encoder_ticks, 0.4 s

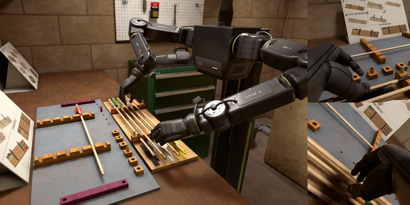R joints 103 28 -119 115 48 -67 102, 509 -61 88, 3 0 -100, 100 0 3, 13, tips 13 27 105, 20 54 106, 5 51 105, -8 33 53, -18 33 48. L joints 93 77 -121 105 15 4 111, 532 283 90, 21 -64 -74, -97 -3 -25, 7, tips 12 -25 104, 13 -54 105, 6 -37 62, -8 -34 55, -18 -33 50. Torso joints 778. Base. Camera 811 831 445, -41 -84 -36, -90 43 1
3216,2371,695,3361,2594,1284,3211,13,13,27,105,20,54,106,5,51,105,-8,33,53,-18,33,48,3103,2923,671,3242,2213,2090,3310,7,12,-25,104,13,-54,105,6,-37,62,-8,-34,55,-18,-33,50,778,0,0,2048

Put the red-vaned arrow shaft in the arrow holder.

3188,2322,689,3159,2596,1390,3123,16,12,25,105,20,54,106,6,53,105,-8,34,55,-18,33,50,3175,2659,631,3197,2341,1785,3233,7,13,-26,104,13,-54,105,6,-36,62,-8,-34,54,-18,-33,50,780,0,0,2048
